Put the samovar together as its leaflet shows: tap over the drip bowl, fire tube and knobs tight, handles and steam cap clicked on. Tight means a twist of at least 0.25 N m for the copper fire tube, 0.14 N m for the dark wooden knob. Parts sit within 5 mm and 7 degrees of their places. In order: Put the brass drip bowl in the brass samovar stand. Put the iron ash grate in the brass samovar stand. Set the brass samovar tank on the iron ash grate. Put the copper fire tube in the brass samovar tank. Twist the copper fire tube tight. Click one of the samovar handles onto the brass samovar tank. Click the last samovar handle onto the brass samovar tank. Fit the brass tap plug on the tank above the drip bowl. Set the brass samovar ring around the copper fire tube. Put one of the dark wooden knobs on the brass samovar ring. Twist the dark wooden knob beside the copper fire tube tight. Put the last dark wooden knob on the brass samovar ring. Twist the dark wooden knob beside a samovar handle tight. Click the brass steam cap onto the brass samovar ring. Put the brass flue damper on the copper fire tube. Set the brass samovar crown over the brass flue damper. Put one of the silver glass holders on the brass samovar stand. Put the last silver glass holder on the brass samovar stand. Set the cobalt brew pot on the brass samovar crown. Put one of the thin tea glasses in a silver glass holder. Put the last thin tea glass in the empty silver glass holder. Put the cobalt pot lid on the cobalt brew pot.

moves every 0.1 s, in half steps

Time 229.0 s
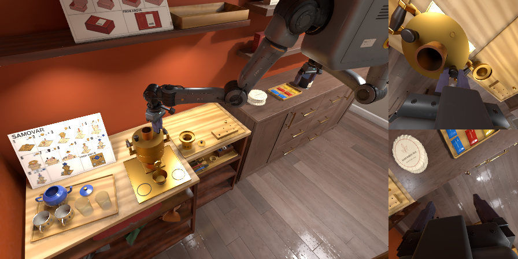C542 R684659548496599515598500522094e713620456 L459676442502600500555499583022e548614435

L500502500500608500500
L502502500500608500500
L502502500500606500500
L502502500500606500500
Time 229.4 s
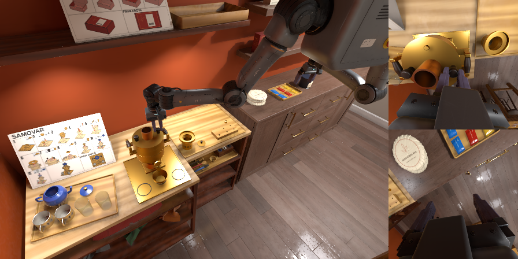C542 R683659548496599515598500522094e713620456 L459676442501600499599499516022e546613433

L502502500500606500500
L502502500500606500500
L504502501500602500500
L504502501500578500500
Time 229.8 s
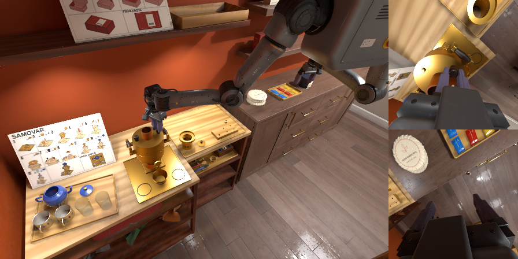C542 R683659548496599515598500522094e713620456 L458676442499600498581500442022e542611429

L504502501500550498500
L504502501500526498500
hold
hold
